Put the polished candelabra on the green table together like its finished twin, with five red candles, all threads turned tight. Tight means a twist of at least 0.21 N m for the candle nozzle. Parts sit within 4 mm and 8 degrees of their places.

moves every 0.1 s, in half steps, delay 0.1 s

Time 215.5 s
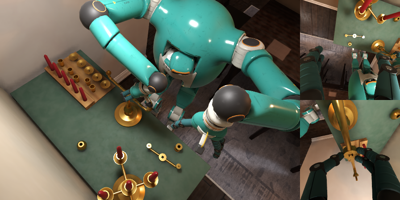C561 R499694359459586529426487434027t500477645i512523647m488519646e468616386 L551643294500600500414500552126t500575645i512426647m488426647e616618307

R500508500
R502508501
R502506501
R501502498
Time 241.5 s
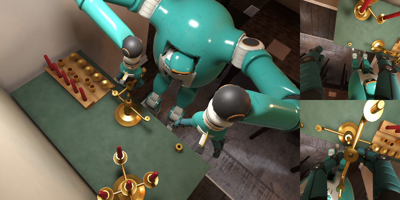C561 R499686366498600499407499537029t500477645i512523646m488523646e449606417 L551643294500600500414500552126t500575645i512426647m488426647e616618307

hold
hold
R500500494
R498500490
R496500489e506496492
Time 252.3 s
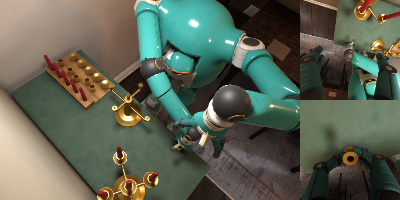C561 R564743314500600500443500582014t500483645i512515646m488513646e519653365 L551643294500600500414500552126t500575645i512426647m488426647e616618308

R500468500m500494498
R501478498t500510496i500492497m500493497
Rt500511496m500492497
Ri500491497m500491497
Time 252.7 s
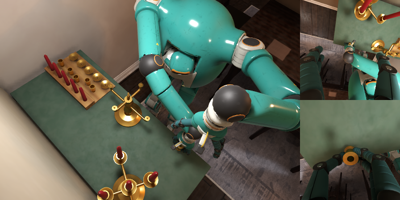C561 R564739314500600500443500582014t500483645i512515646m488513646e518650365 L551643294500600500414500552126t500575645i512426647m488426647e616618308

Rt500512496i500490497
R497498503t500512495
R483482514
R467462527
R451446540e432426503
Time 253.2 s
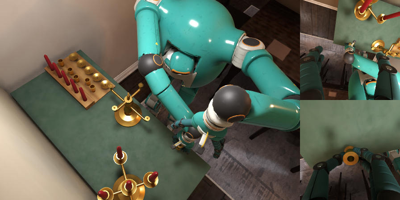C561 R561736316500600499443500582014t500483645i512514647m488514647e512644365 L551643294500600500414500552126t500575645i512426647m488426647e616618308

R441440552e426416511
R435438555503500500500
R435436555
R435436555
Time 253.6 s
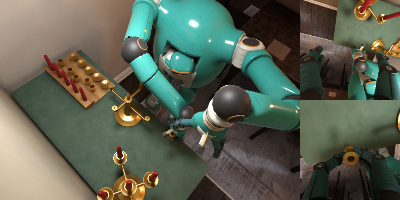C561 R548723327500600499443500582014t500483645i512515647m488514647e495627369 L551643294500600500414500552126t500575645i512426647m488426647e616618307

R435436555
R435436555
R435436553504500501500
R434436551
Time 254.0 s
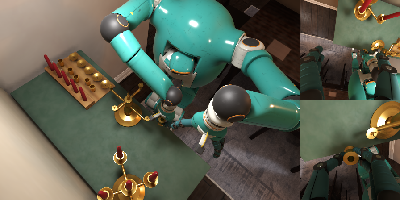C561 R534709339500600500443500582014t500483645i512515647m488514647e480614379 L551643294500600500414500552126t500575645i512426647m488426647e616618307

R432438550
R429438550502500501500e440454572
R428440549e447456576
R427442546e449468577
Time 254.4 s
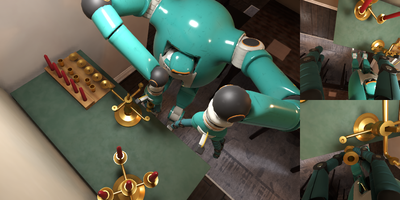C561 R519696350499600500443499582014t500483645i512515647m488514647e466604395 L551643294500600500414500552126t500575645i512426647m488426647e616618307

R429446545
R439454535502500501500
R453470525503500503500
R474484512
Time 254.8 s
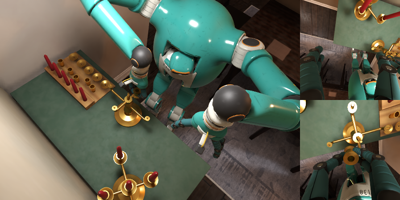C561 R505685358499600501443499582014t500483645i512515647m488514647e457600410 L551643294500600500414500552126t500575645i512426647m488426647e616618307

hold
hold
hold
R492502501502500501500
